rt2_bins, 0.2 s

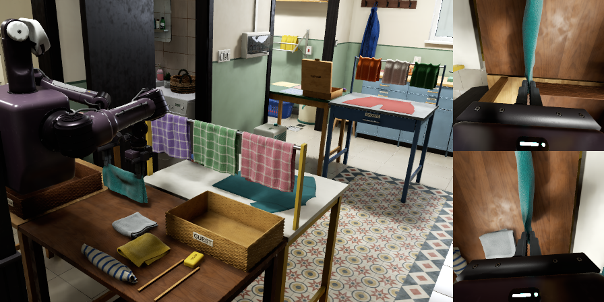R 513 46 154, 2 0 -100, 100 1 2, 5. L 512 266 152, 2 0 -100, -100 0 -2, 4. Base. Camera -503 -1172 839, 75 57 -34, 61 -79 3

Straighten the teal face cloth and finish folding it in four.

0 123 128 115 128 125 128 245 123 128 116 128 125 128 244 128 128 128
